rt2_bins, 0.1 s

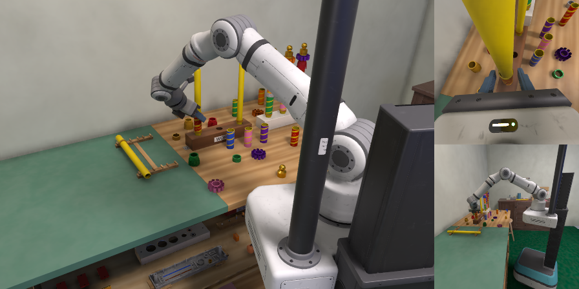R 669 290 904, 45 -55 -70, -77 -63 0, 47. Base. Camera -639 410 1547, 85 -13 -50, -14 -99 1

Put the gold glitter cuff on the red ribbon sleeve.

0 125 141 129 127 130 131 138 128 128 128
